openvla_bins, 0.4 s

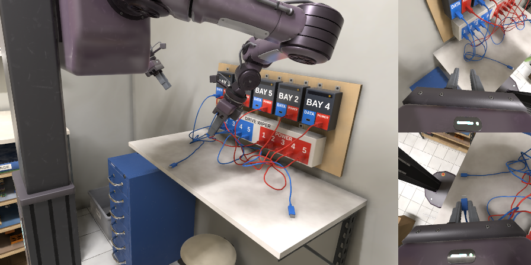R 46 -5 947, -46 76 45, 42 -27 87, 15. L -138 -203 1267, 57 80 17, -14 30 -94, 26. Base. Camera 453, 5 -95 -31

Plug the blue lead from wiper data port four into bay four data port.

168 107 112 130 210 163 0 128 128 128 128 128 128 61 128 128 128
